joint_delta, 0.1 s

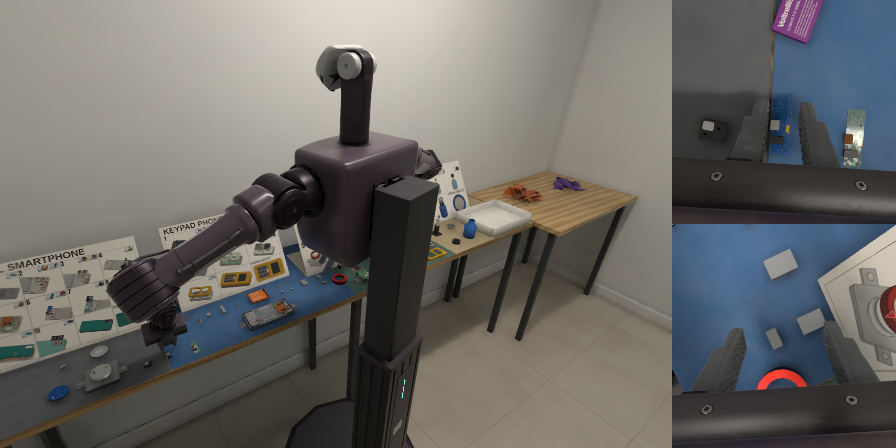R joints 23 73 -69 121 -31 -23 -125, 332 -192 875, 24 34 -91, 83 -56 0, 63. L joints 5 75 -46 97 -28 -15 -105, 417 395 835, 37 -10 -92, -27 -96 0, 24. Torso joints 855. Base. Camera -496 679 1667, 59 -67 -45, -74 -67 2

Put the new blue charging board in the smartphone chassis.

L502491497488501503488500
